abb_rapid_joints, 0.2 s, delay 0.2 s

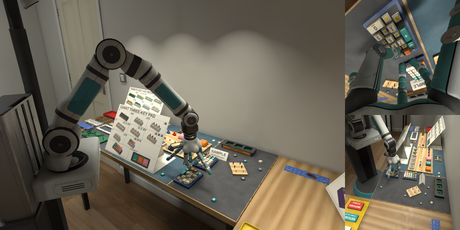R joints -1 29 110 7 37 -44, 585 27 75, 8 7 -99, 76 64 11, 29, tips 0 -22 147, 113 -37 129, 14 20 147, -13 17 148, -112 -37 129. Torso joints 667. Base. Camera 255 -787 644, 26 90 -34, 96 -29 -2
MoveAbsJ [-1.0,28.8,109.6,6.6,36.8,-44.4], vmax, fine, tool0;
g_MoveTo 28.9;
Set_thumb [0.0,-21.7,147.0];
Set_index [112.5,-36.8,129.4];
Set_middle [14.4,19.7,147.2];
Set_ring [-12.7,17.0,147.5];
Set_little [-112.4,-36.6,129.2];
Set_torso [667.0];
Set_base [0.0,0.0,0.0];

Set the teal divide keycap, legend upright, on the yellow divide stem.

MoveAbsJ [-5.7,25.0,116.9,4.4,39.2,-76.2], vmax, fine, tool0;
g_MoveTo 10.8;
Set_thumb [0.0,-13.0,146.1];
Set_index [112.1,-36.9,128.9];
Set_middle [8.5,12.2,145.2];
Set_ring [-7.2,9.4,145.3];
Set_little [-111.8,-36.7,129.9];
Set_base [0.1,0.0,0.0];
